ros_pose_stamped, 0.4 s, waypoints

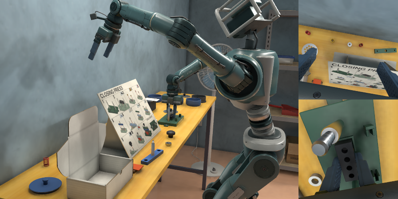R 435 -246 36, 0 0 -100, -100 0 0, 25. L 600 314 415, 44 -2 -90, -4 -100 0, 108. Base. Camera -41 1514 544, 32 -92 -22, -94 -34 3
right_pose: {position: {x: 0.4346, y: -0.2463, z: 0.0358}, orientation: {x: -0.707, y: 0.707, z: 0.000, w: 0.002}}
right_gripper: {position: 0.0254}
left_pose: {position: {x: 0.5997, y: 0.3140, z: 0.4148}, orientation: {x: 0.974, y: -0.021, z: 0.227, w: 0.006}}
left_gripper: {position: 0.1085}
base: {forward: 0.0000, left: 0.0000, turn_left: 0.000}

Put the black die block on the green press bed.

right_pose: {position: {x: 0.4354, y: -0.2451, z: 0.0418}, orientation: {x: -0.707, y: 0.707, z: -0.001, w: 0.003}}
right_gripper: {position: 0.0544}
left_pose: {position: {x: 0.5679, y: 0.3848, z: 0.3814}, orientation: {x: 0.976, y: -0.008, z: 0.219, w: 0.003}}
left_gripper: {position: 0.0549}
